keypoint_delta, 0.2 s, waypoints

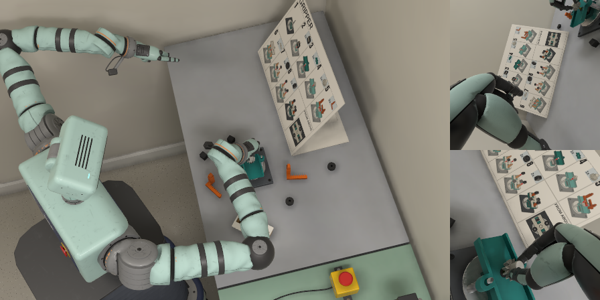R -48 1739 834, 2 100 1, 74 -2 67, 3, tips 13 29 104, 13 51 105, 5 38 53. L -310 1614 1116, 32 89 34, -94 26 22, 61, tips 13 11 103, 13 -89 104, 5 -37 63. Base. Camera 1838, -6 89 44, 100 7 0

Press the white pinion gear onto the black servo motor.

R500505500504499504497499498t501507498i501493497m500500500 L500500500504499499496501501t500500500i500500500m500500500 B500500500
